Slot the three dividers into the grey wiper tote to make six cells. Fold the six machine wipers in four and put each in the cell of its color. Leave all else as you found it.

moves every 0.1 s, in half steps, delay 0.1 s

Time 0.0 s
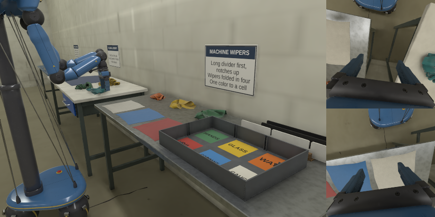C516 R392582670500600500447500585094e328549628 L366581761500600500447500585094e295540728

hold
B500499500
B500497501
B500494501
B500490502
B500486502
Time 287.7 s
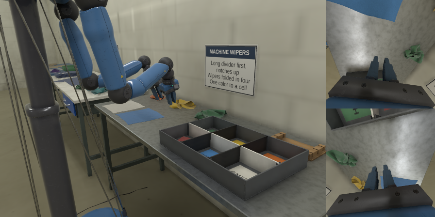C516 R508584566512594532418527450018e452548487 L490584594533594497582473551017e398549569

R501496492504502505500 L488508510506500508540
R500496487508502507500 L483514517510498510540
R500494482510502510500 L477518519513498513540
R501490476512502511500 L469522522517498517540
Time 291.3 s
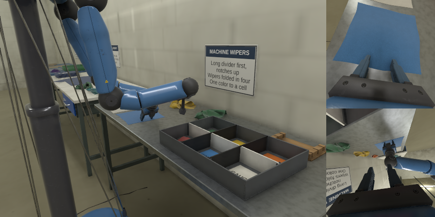C516 R509572541474542587404500471038e446550473 L466621614469574559588500547058e412546568

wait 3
L497502500
L497504500
hold
L500504500
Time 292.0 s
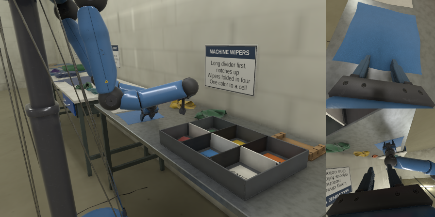C516 R509572541474542587404500471038e446550473 L466622614469574559588500547058e412545568

hold
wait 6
L500504500500500500490
hold
hold
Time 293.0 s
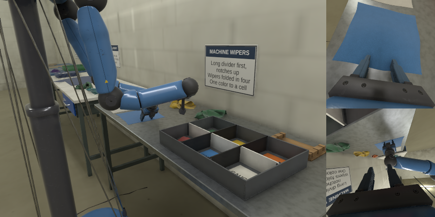C516 R509572541474542587404500471038e446550473 L466622614468574560588500547058e413545568

hold
hold
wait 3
L498504501499500498490
hold
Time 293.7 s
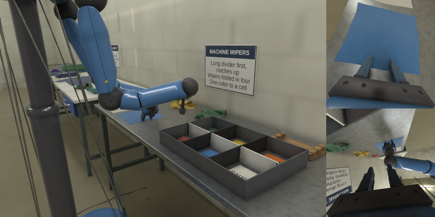C516 R509572541474542587404500471038e446550473 L466622614468574560588500547048e413545568

hold
hold
L498506501500500500497
hold
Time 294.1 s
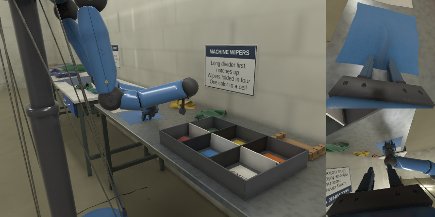C516 R509572541474542587404500471038e446550473 L466622614469574560588500547035e413545568

hold
L500504500
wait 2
L498504501499500498490
hold
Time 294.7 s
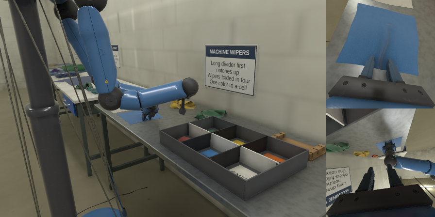C516 R509572541474542587404500471038e446550473 L466622614469574560588500547035e413545568

hold
hold
hold
L498506501
